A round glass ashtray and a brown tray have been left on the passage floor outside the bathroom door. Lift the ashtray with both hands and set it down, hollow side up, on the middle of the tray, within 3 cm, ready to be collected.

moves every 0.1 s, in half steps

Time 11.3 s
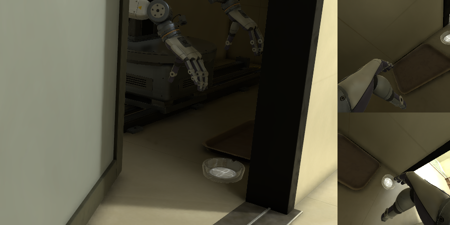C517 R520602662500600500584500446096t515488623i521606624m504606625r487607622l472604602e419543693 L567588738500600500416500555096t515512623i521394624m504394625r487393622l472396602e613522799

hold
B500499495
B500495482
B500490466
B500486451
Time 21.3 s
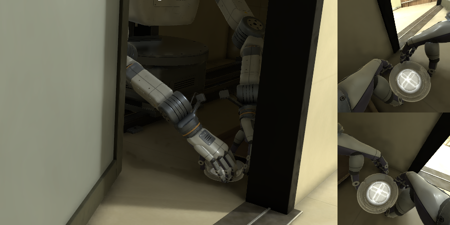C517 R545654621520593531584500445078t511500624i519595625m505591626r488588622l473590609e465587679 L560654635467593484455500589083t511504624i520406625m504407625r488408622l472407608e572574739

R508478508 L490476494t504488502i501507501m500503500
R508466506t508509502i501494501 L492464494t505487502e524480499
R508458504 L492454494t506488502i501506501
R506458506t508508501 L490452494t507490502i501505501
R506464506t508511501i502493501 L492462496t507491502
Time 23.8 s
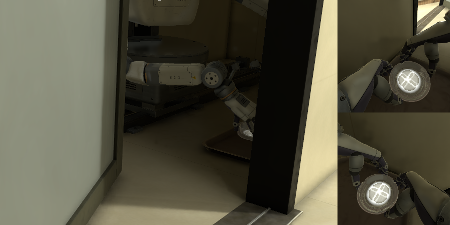C517 R575642679520593531584500445081t511497624i519594625m504592625r488588622l473590609e464603698 L590642693467593484455500589079t510502624i519406625m504410625r488412622l472410609e617565793

R546528587 L534526575
R540536573t506505501 L528534561
R529540551t506504501i502498500 L515538540e499502524
R519536534 L506536520
R512528520t506505501 L500526506
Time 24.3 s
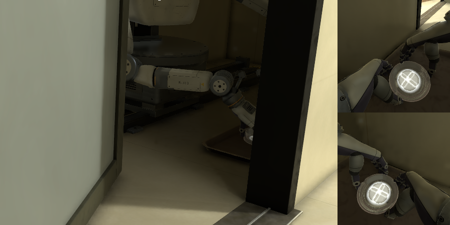C517 R581652692520593531584500445081t511497624i519594625m504592625r488588622l473590609e470606708 L596652706467593484455499589079t510502624i519406625m504410625r487412622l472410609e618565805

R508518514 L496516500
R506506508t506504501m500501500 L494504496
L492500494
Rt505503501
hold
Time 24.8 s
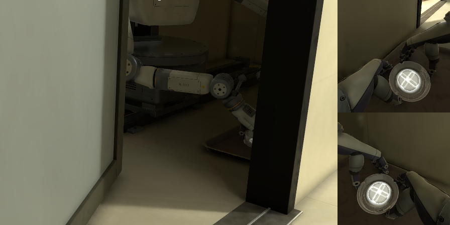C517 R581654692520593531584500445082t510497623i519595625m504593625r488588622l473590609e470606709 L597653706467593484455499589079t511502624i519406625m504410625r488412622l472410609e617566805

R504498506t504502501i501499501 L494500496t506489501i500507501
R496498500t502501500i501500500 L502500504t502497500i500502500
R486498490t500499500i500501500m500501500r500501500l500501500 L512498514t500501500i500499500m500499500r500499500l500499500
R478494481t500497500i500503500m500503500r500504500l500503499 L520494520t499504500i500496500m500496500r500496500l500497499
R473486477t499494500i500506500m500506500r500507500l500506498 L527486523t499507500i500494500m500493500r500493500l500494498
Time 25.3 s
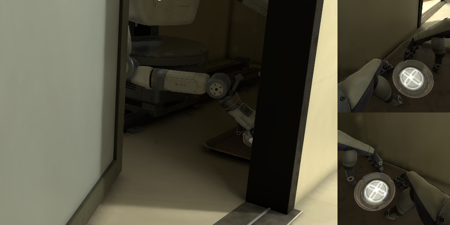C517 R578652690520593531584500445087t511495624i519598625m504595625r488591622l473592608e468606707 L599653709466593483455500589084t511504624i519403625m504408625r487409622l472409609e618564807

R475466479t502491499i501508500m500513500r500515500l499513494 L525464521t501509499i501493500m500485500r500485500l500487494
R478440481t503494499i501505500e475494473 L523438521t503506499i501494499m500487500r500488500
R476416487t504497499i501504499r500509500e469484453 L515416526t503504499i501495499r500492500
R470404497500500500500t503499500r500505499l500503498e467482453 L509404532r500495500l500496498
R470410505t502500500e475486469 L503410532t501501500i501497499
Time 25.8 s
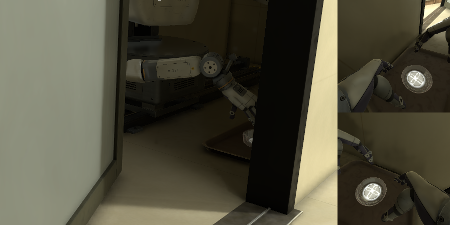C517 R572636687521593531584500445096t514487623i520604625m503607625r487606622l472603603e460604699 L604636715467593483455500589096t514512623i520396625m504394625r487395622l472397603e622551816

R474424509i501502499 L499424532
R478446511 L495446528t501500500
R482464512 L493464522
R490482508 L494482512
R496494502
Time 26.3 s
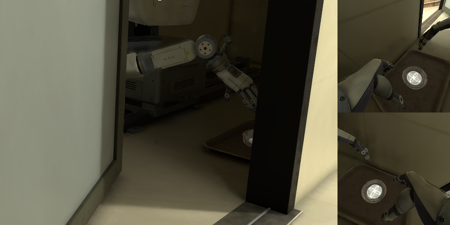C517 R566622689521593531584500445096t515488623i521601626m504607625r487607621l473601604e457602696 L603622722467593483455500589096t515512623i521394624m504394625r487393622l472396602e622543826

hold
hold
hold
hold
hold
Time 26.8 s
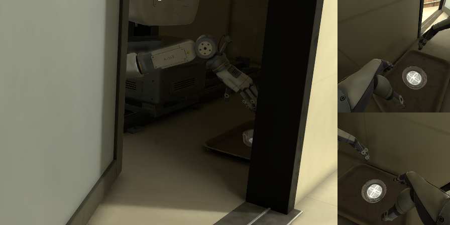C517 R566622689521593531584500445096t515488623i521601626m504607625r487607621l473601604e457602696 L603622722466593483455500589096t515512623i521394624m504394625r487393622l472396602e622543826

hold
hold
hold
hold
hold
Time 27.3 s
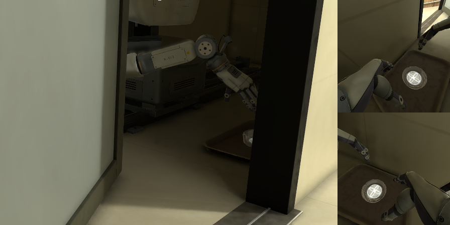C517 R566622689521593531584500445096t515488623i521601626m504607625r487607621l473602604e457602696 L603622722466593483455500589096t515512623i521394624m504394625r487393622l472396602e622543826

hold
hold
hold
hold
hold
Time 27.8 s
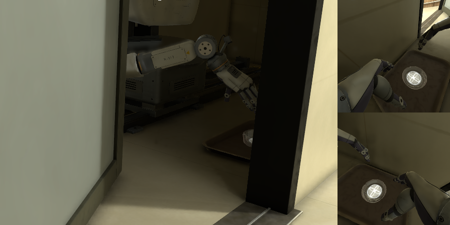C517 R566622689521593531584500445096t515488623i521601626m504607625r487607621l473602604e457602696 L603622722466593483455500589096t515512623i521394624m504394625r487393622l472396602e622543826

hold
hold
hold
hold
hold
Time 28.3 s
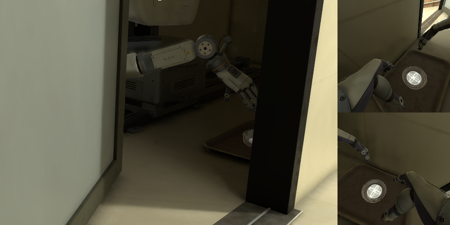C517 R566622689521593531584500445096t515488623i521601626m504607625r487607621l473602603e457602696 L603622722466593483455500589096t515512623i521394624m504394625r487393622l472396602e622543826

done
